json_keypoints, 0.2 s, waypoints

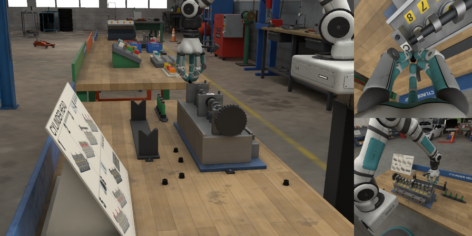R 511 -230 198, 0 0 -100, 100 3 0, 20, tips 0 -18 146, 17 -5 146, 11 14 146, -11 14 146, -17 -6 146. Base. Camera 825 1316 466, -16 -95 -26, -99 17 1
{"arm": {"points": [510.6, -229.6, 317.6, 490.9, -230.1, 197.6, 530.6, -229.0, 197.6], "thumb": [0.0, -17.8, 146.2], "index": [16.6, -5.2, 145.9], "middle": [10.6, 14.4, 146.3], "ring": [-10.8, 14.3, 146.3], "little": [-17.2, -5.9, 146.4]}, "base": [0.0, 0.0, 0.000]}

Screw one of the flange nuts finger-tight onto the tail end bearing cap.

{"arm": {"points": [511.0, -229.1, 317.7, 493.3, -238.2, 197.7, 528.6, -219.8, 197.7], "thumb": [0.0, -18.1, 146.6], "index": [16.2, -5.3, 146.2], "middle": [10.8, 14.4, 146.2], "ring": [-10.9, 14.4, 146.2], "little": [-16.5, -6.0, 146.3]}, "base": [0.2, 0.1, 0.000]}
